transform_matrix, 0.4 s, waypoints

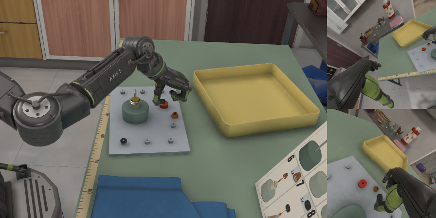R 601 -307 57, 0 0 -100, 100 1 0, 22, tips 16 22 107, 17 73 107, 6 44 74, -10 40 66, -21 39 59. L 426 36 320, 0 0 -100, -100 0 0, 96, tips 15 12 123, 21 -106 124, 4 -106 125, -13 -107 122, -28 -104 102. Base. Camera 241 -1106 674, 31 75 -59, 93 -36 4
right matrix: -0.009 1.000 0.001 0.601 1.000 0.009 -0.002 -0.307 -0.002 0.001 -1.000 0.057; gripper: 0.022; thumb: 0.016 0.022 0.107; index: 0.017 0.073 0.107; middle: 0.006 0.044 0.074; ring: -0.010 0.040 0.066; little: -0.021 0.039 0.059
left matrix: 0.001 -1.000 -0.002 0.426 -1.000 -0.001 0.001 0.036 -0.001 0.002 -1.000 0.320; gripper: 0.096; thumb: 0.015 0.012 0.123; index: 0.021 -0.106 0.124; middle: 0.004 -0.106 0.125; ring: -0.013 -0.107 0.122; little: -0.028 -0.104 0.102
base: 0.000 0.000 0.000

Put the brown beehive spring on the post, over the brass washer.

right matrix: -0.009 1.000 0.009 0.612 1.000 0.009 -0.005 -0.311 -0.006 0.009 -1.000 0.026; thumb: 0.017 0.022 0.107; ring: -0.010 0.040 0.065
left matrix: 0.001 -1.000 -0.002 0.426 -1.000 -0.001 0.000 0.036 0.000 0.002 -1.000 0.320
